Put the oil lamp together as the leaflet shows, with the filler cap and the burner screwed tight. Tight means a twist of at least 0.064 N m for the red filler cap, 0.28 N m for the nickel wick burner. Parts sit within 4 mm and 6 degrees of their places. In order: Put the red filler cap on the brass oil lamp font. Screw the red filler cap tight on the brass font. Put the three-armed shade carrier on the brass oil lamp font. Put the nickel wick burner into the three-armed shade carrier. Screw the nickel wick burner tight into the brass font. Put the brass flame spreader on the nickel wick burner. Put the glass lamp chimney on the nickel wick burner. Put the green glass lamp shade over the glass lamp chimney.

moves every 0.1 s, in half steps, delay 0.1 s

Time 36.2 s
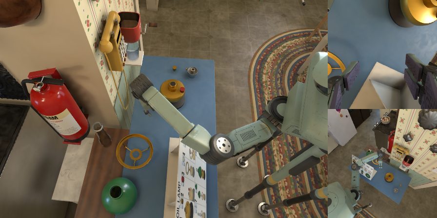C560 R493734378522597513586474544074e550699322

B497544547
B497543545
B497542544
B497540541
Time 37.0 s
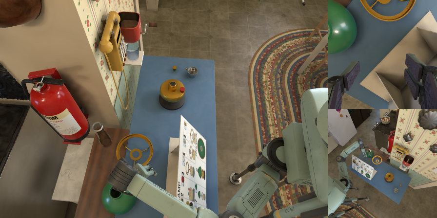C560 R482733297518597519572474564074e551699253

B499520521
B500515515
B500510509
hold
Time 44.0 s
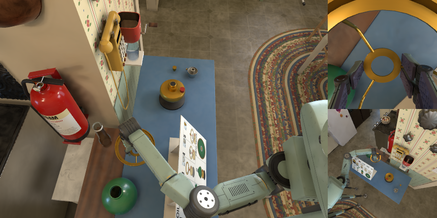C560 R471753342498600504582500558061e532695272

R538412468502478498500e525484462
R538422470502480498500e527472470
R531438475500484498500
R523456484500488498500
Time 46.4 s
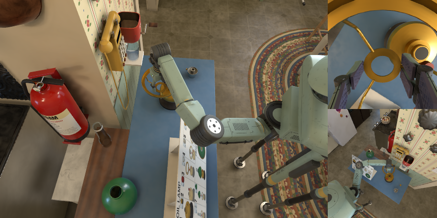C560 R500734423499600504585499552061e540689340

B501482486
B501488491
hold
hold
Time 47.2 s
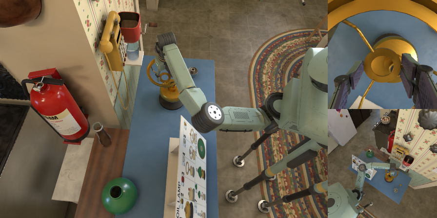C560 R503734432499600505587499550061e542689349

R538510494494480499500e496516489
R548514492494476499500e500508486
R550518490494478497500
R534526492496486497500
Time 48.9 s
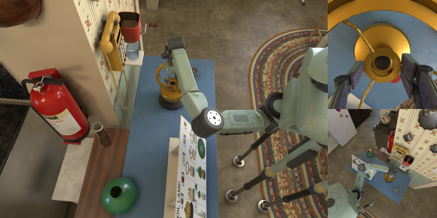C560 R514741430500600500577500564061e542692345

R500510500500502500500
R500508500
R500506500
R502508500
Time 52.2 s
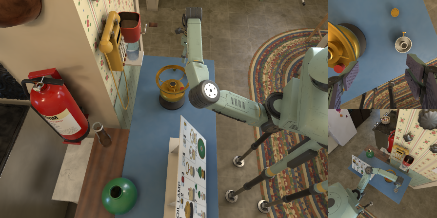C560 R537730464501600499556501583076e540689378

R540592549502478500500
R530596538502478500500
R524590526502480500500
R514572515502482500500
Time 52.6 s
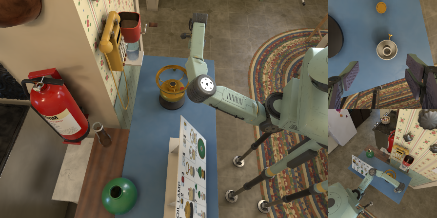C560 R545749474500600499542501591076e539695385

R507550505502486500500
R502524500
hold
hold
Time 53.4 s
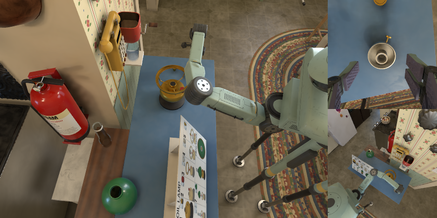C560 R546764475500600500534500594076e537700385

R500554498
R500542498
R500524500
hold
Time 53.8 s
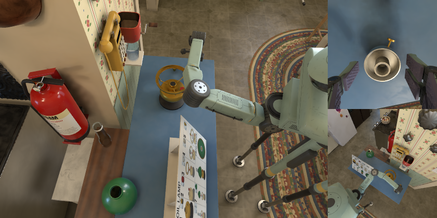C560 R546773475500600500534500594076e536704385

hold
R498498500500500502472
hold
R500500500500500500500
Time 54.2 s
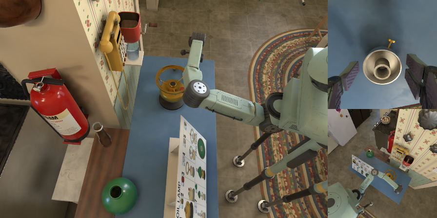C560 R546774475500600500534500594075e536704385

hold
hold
hold
hold
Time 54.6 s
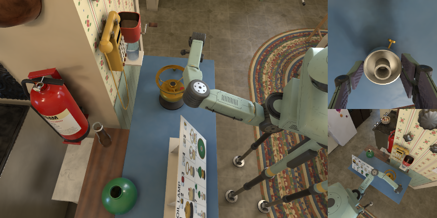C560 R546774475500600500534500594060e536704385

hold
hold
hold
R500476500
R500448500500498500500
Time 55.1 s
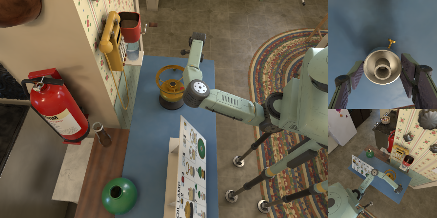C560 R546774475500600500534500594060e536704386

R498418498500492500500
R497402495500484500500
R492390488500476498500e508470487
R487388482500470498500e505480485
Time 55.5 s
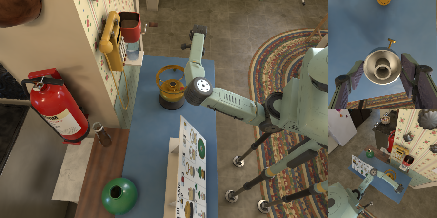C560 R546756474500600500527500596060e538695383

R479392470500466498500e508470475
R474394465500464500500e515456470
R469398456502460498500
R464406449505456497500
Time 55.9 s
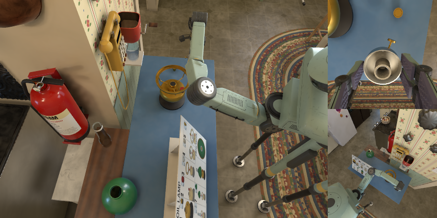C560 R541733468501600502502498600060e540688377

R458420438507450495500e504488444
R452432427507444495500e499500435
R443456417505440493500
R438474410501440494500
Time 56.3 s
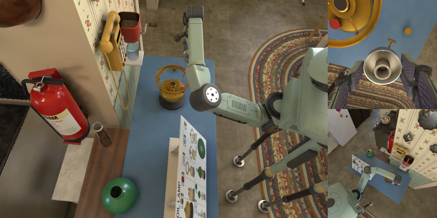C560 R531717454502600507464494593060e541685362

R435494408494444497500
R434506410490446498500
R447528428490450500500
R460548449487454504500
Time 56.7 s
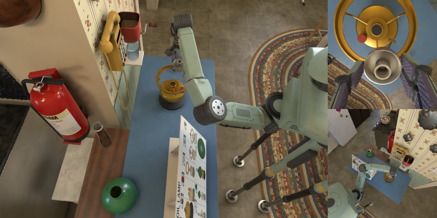C560 R519716437502600506433497575060e544684352

R478554472489470504500
R491548490496486501500
R498528500
R500510500500500500500
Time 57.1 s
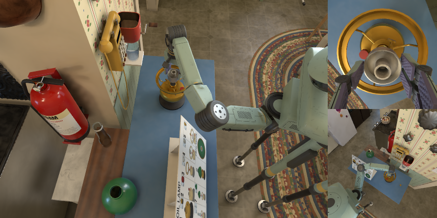C560 R514727430500600500418500557060e544685347

hold
hold
R500514500
R500530498
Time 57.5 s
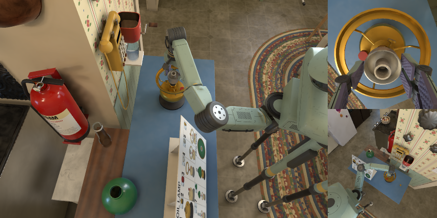C560 R514728430500600500418500557060e544685347

R500538498e491522492
R500532500
R502526500
R500518500
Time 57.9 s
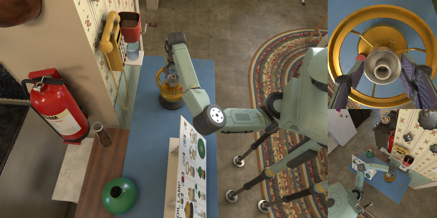C560 R514735430500600500418500558060e543689346

hold
hold
hold
R500500500500542500500
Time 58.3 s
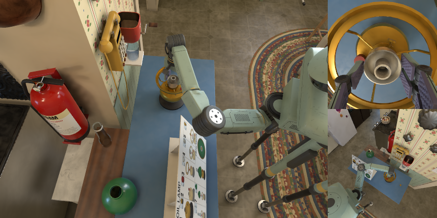C560 R514737430500600500418500557060e543689346

R500500500500584500500
R500500500500602500500
R502500500500604500500
R502500500500606500500
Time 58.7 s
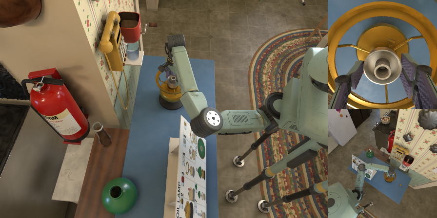C560 R514737430500600500462500592060e540695346

R502500498500606500500
R502500498498604498500
R502500498498606498500e498506502
R502500498498604500500
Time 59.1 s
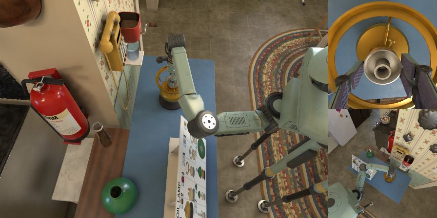C560 R514737430500600500537500593060e538699346

R502500498500606500500e498506500
R502500498498606500500e502494498
R502500498498606500500
R502500498498604500500e498506500
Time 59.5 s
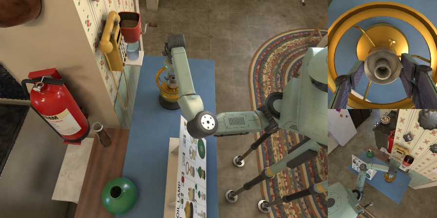C560 R514737430500600500591500542060e538699347

R503500496498606500500e502496498
R503500496498604500500
R501500496498606500500e502494498
R501500496498604500500e504490499
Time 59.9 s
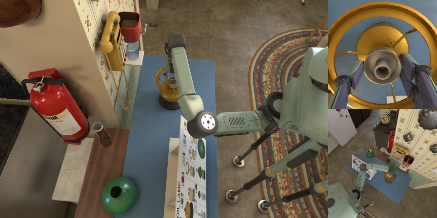C560 R514737431500600500594500467060e538700347

R501500496498604500500
R501500496498604500500e500500500
R501500496500606500500e502492498
R500500498498604500500
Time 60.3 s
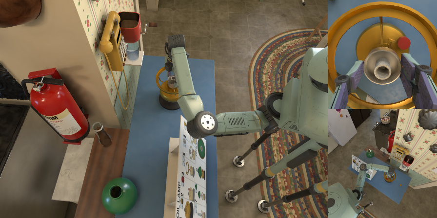C560 R514737431500600500546500411060e538699346

R500500498498606500500e500500500
R500500498500608500500e502494498
R500500498498606500500
R498500498498602500500e500500500
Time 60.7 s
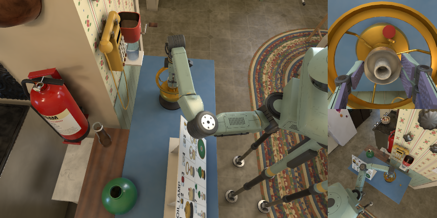C560 R514737430500600500471500404060e538700346

R498502498498600500511e502494500
R498502498500568500500
R500502498500522500500
R500500500498466500500
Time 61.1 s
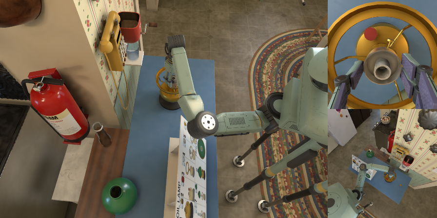C560 R514738430500600500424500436067e538700346

R500498500498420500500
R500500500500400502500e515464496
R500500500500394502500
R500500500500394500500
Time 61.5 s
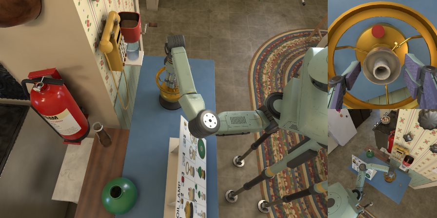C560 R514738430500600499470499405071e541694346

R500500500500394500500
R500500500500394500500e504492499
R500498500502396500500
R500500500502392500500e498504498
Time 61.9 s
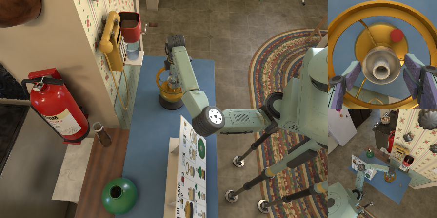C560 R514737430500600499545499411071e542690346

R500500500500394500500e498504498
R500500502500394500500e500500502
R500500500500396500500e498504502
R502500500500396500500
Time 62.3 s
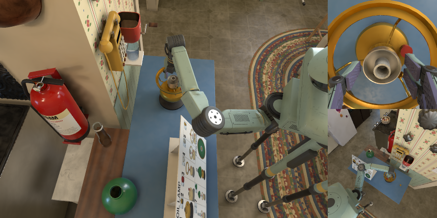C560 R514738430500600500591500459071e542690346

R500500500500394500500e498504500
R500500498500392502500e500500498
R500500500500394500500e498506500
R500500500500392500500e500500500
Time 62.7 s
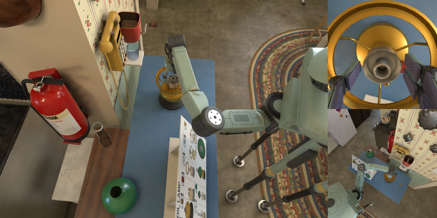C560 R514738430500600500590500543071e542691345

R500500500500394500500e500498502
R500500500500396500500e498504502
R500500500500396500500
R500500500500394500500e500498500
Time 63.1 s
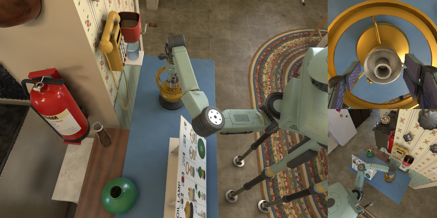C560 R514737430500600500535500594071e542690346

R500500500500394500500e500500500
R500500500500392500500e500498500
R500500500500394500500e498504502
R500498500500396500500
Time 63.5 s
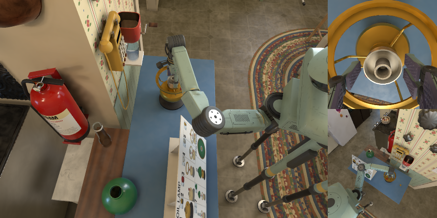C560 R514737430500600500460500592071e542690346

R500502500500392500500e498506500
R500500500500392500500e500500500
R500500500500402500500
R500500498500438500500
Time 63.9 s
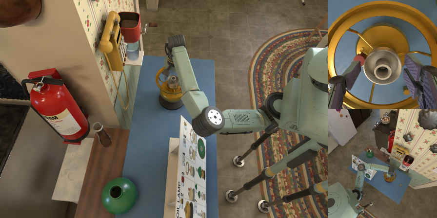C560 R514738430500600500408500538071e543689346

R500498500500474500500
hold
R500500500500500500478
hold
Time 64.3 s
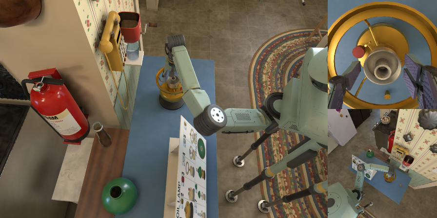C560 R514737430500600500402500519071e543688346

hold
hold
hold
hold
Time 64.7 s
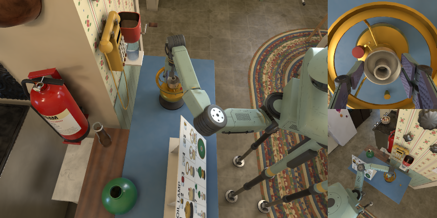C560 R514737430500600500402500519060e544688345

hold
hold
hold
hold
R502502500500544500500
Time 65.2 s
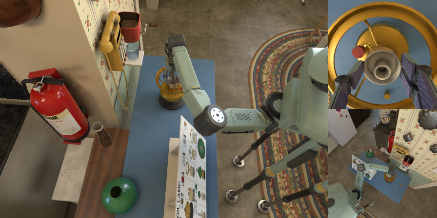C560 R514737430500600500402500519060e544688345

R502502500500586500500
R502502500500608500500e482538501
R502502500500606500500
R502502500498608498500
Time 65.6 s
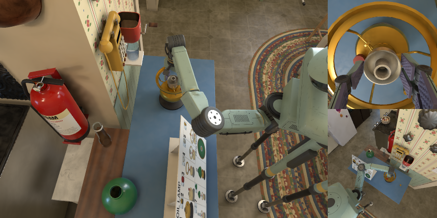C560 R514737430499600500429500570060e541694346

R502502500498606498500
R502502498498608498500
R502502498498608500500
R502502498498608500500e498506502
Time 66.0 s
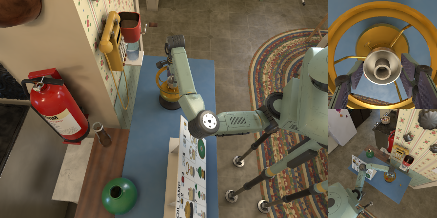C560 R514737430500600500497500600060e538699346

R502502498498606500500
R502502498498608500500e498506502
R502502498498608500500e502494500
R503502496498606500500
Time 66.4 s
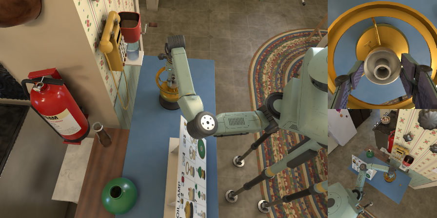C560 R514738431500600501567500574060e538700346

R503502496498606500500e502494500
R503502496498606500500e502492500
R503502496498610500500
R501502496498608500500e500500500
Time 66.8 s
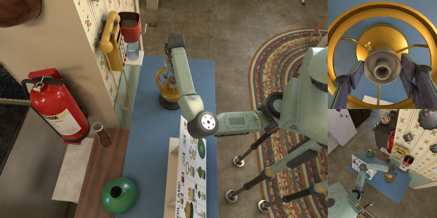C560 R514738431500600501600500507060e538700346

R501502496498606500500e502496500
R501502496498606500500
R501502496498608500500e500500500
R501502496500608500500e503494496
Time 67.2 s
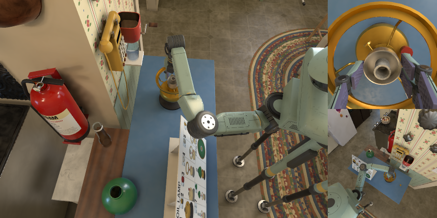C560 R514738431500600500577500436060e538700347

R501502496500608500500
R498502498500606500500e502494498
R498502498500608500500
R498502498500606500500e498508500
